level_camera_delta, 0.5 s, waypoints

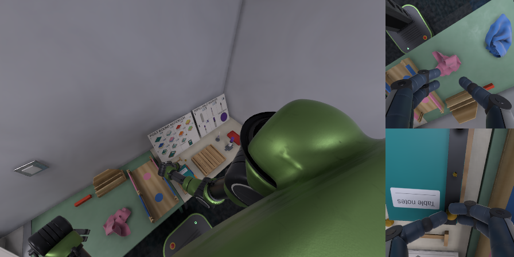R -131 1013 375, 0 100 -1, -67 0 -75, 8, tips 0 -12 124, 12 7 127, -12 18 132. L -498 730 -1, 0 100 0, -100 0 -7, 32, tips 0 25 145, 12 -24 147, -12 -24 147. Base. Head -39 50. Camera 1814, 0 77 64, 100 0 0

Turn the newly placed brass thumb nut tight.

R497497501500454501507t500497502i500505503m500501500 L500500500500500500501t500500500i500500500m500500500 B500500500
